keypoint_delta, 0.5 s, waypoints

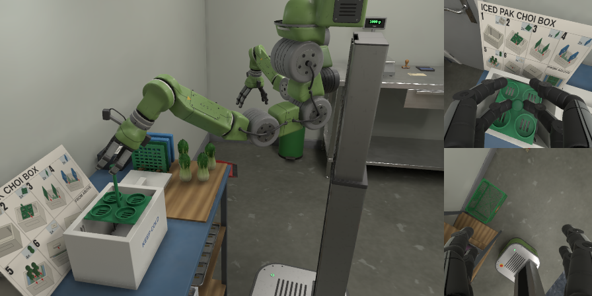R 152 572 1721, -7 99 13, 93 1 37, 126, tips 18 -74 147, 18 74 147, -18 74 147, -18 -74 147. L -312 447 826, -64 77 -8, -11 0 99, 31, tips 18 24 147, 18 -23 147, -18 -15 145, -18 14 144. Base. Camera 759, 0 44 90, 100 1 0

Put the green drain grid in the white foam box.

R500500500i500500500m500500500 L486504502500499505501499496t500500500i500500500m500509496r500491496 B500500500
